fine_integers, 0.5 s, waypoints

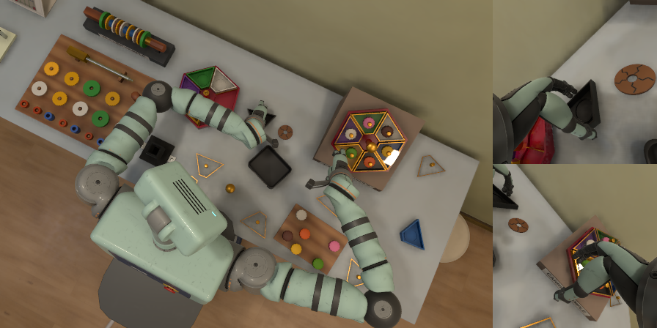R 496 -326 127, 0 0 -100, 99 11 0, 67, tips 13 -1 104, 20 79 105, 5 79 105. L 552 -52 23, 0 0 -100, -97 -24 0, 74, tips 13 4 104, 20 -82 105, 6 -83 105. Base. Camera 207 -149 1279, 15 5 -99, 46 -89 2
49596,-32625,12707,-20953,-23407,16,6729,1283,-83,10431,1960,7924,10518,539,7890,10488,55201,-5199,2258,-24776,19316,43,7372,1267,379,10436,2035,-8238,10529,562,-8268,10488,0,0,0

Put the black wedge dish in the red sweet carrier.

49562,-32636,12721,-20950,-23405,13,6729,1288,-80,10433,1955,7969,10512,535,7950,10488,55137,-5212,2106,-24779,19321,21,6255,1267,-221,10436,2032,-7697,10531,562,-7668,10488,-2,6,-2
